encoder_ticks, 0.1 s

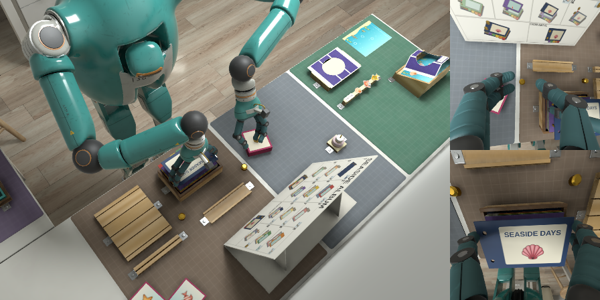R joints 66 28 -43 96 61 -112 155, 455 -67 891, 0 -1 -100, 0 -100 1, 126, tips 0 -83 141, 12 80 143, -12 80 143. L joints 95 58 -82 114 -115 66 -6, 523 102 962, 47 -14 -87, -3 -99 14, 34, tips 0 26 145, 12 -25 146, -12 -25 146. Torso joints 474. Base. Camera 913 -425 2016, -34 36 -87, 65 76 6
2798,2367,1563,3146,2740,777,3816,126,0,-83,141,12,80,143,-12,80,143,3129,2710,1114,3341,739,2797,1978,34,0,26,145,12,-25,146,-12,-25,146,474,0,0,2048

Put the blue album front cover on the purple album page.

2793,2385,1544,3154,2750,811,3820,126,0,-65,148,12,67,148,-12,67,148,3129,2710,1114,3341,739,2797,1978,34,0,26,145,12,-25,147,-12,-25,146,474,0,0,2048
